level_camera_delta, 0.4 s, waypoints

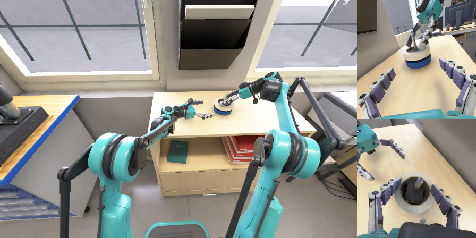R 277 477 675, -62 69 38, 56 4 83, 89. L 176 503 631, 91 15 39, 39 0 -92, 114. Camera 967, 0 69 73, 100 0 0

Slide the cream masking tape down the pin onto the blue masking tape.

R501517499512500488497 L501501501500500500500
